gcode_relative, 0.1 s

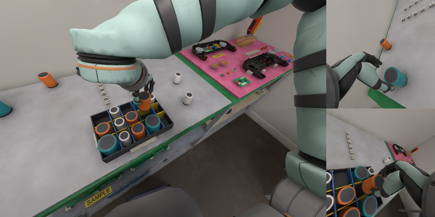R 464 -53 152, 0 0 -100, 77 -64 0, 37, tips 13 12 104, 18 61 105, 4 62 105. L 623 479 113, -1 0 -100, -91 42 1, 62, tips 12 -2 105, 18 -76 106, 4 -77 106. Base. Head -17 38. Camera 218 -23 413, 56 -23 -79, -28 -96 8

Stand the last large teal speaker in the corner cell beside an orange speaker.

T1 G91 G1 X0.0 Y0.0 Z0.0 A0.0 B0.0 C0.0 S22.0
T2 G91 G1 X0.2 Y-0.3 Z0.0 A0.0 B0.0 C0.0 S62.1
